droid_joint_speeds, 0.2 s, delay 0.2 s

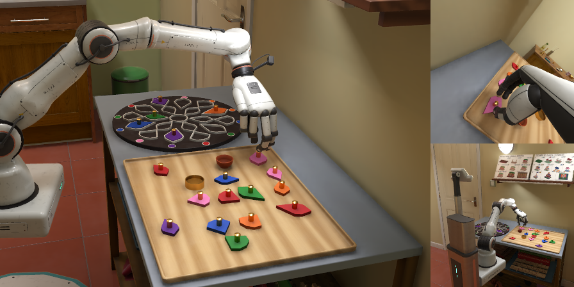R joints -20 45 57 -67 96 69, 774 112 65, 1 0 -100, 33 -94 0, 33, tips 21 39 177, 34 94 178, 9 94 178, -14 57 94, -30 55 85. Torso joints 359. Base. Camera 508 -1400 789, 8 90 -43, 100 -8 2

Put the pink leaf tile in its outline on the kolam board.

[0.00, 0.04, 0.08, 0.04, -0.12, 0.13, 0.86, 0.001, 0.012, 0.000, 0.000, -0.018, 0.000, 0.000, -0.018, 0.000, 0.000, 0.000, 0.000, 0.000, 0.000, 0.000, 0.000, 0.000, 0.000, 0.00]
